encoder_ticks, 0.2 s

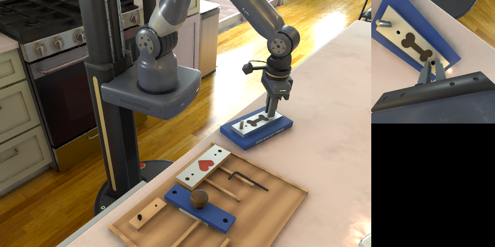R joints 6 34 94 1 52 -40, 481 -40 52, -1 1 -100, -56 83 1, 13. Torso joints 529. Base. Camera 630 -897 609, -37 72 -59, 89 46 0
2115,2436,3121,2057,2640,1591,13,529,0,0,2048

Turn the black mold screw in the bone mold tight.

2114,2437,3121,2056,2640,1336,13,529,0,0,2048
